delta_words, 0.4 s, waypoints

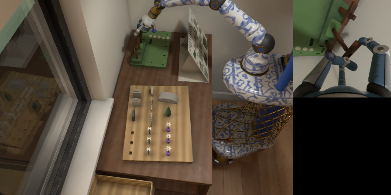R -74 1093 1360, -48 87 8, -86 -49 13, 76, tips 0 28 103, 46 28 147, -49 27 147. Base. Camera 1299, -3 79 61, 100 4 0

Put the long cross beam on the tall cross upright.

R down 6 close 15t500500500i482497499m518497499
